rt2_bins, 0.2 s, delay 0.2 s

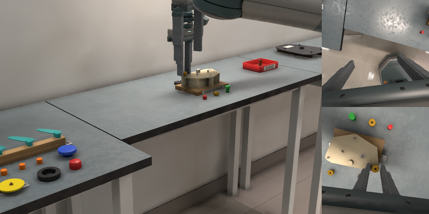R 718 -80 73, 0 0 -100, 33 95 0, 30. L 559 259 229, 0 0 -100, 0 -100 0, 128. Camera 91 1384 491, 42 -85 -33, -90 -44 -1

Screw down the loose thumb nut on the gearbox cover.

0 128 128 128 128 128 188 196 128 128 128 128 128 128 0
